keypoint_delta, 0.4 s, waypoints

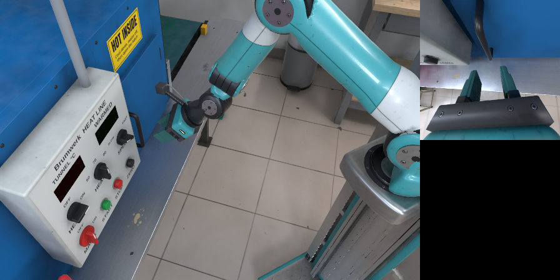R -123 703 623, -74 66 10, 14 0 99, 39. Camera 1745, 0 77 64, 100 -1 0

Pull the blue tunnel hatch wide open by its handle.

R428500509509510505508510494
